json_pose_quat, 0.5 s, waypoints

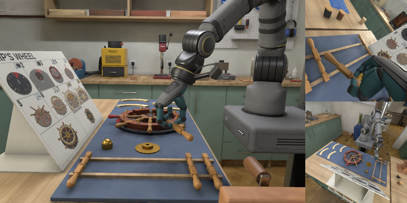R 406 264 84, -18 -6 -98, 92 34 -19, 1, tips 15 28 90, 16 46 92, 6 38 53. Base. Camera 450 808 268, 1 -98 -21, -100 -2 1
{"arm": {"position": [0.406, 0.264, 0.084], "rotation": [0.058, -0.571, -0.815, 0.076], "gripper": 0.001, "thumb": [0.015, 0.028, 0.090], "index": [0.016, 0.046, 0.092], "middle": [0.006, 0.038, 0.053]}, "base": [0.000, 0.000, 0.000]}

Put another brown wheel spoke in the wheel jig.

{"arm": {"position": [0.402, 0.128, 0.086], "rotation": [0.024, -0.274, -0.958, 0.078], "gripper": 0.000, "thumb": [0.015, 0.034, 0.088], "index": [0.017, 0.040, 0.089], "middle": [0.006, 0.037, 0.054]}}
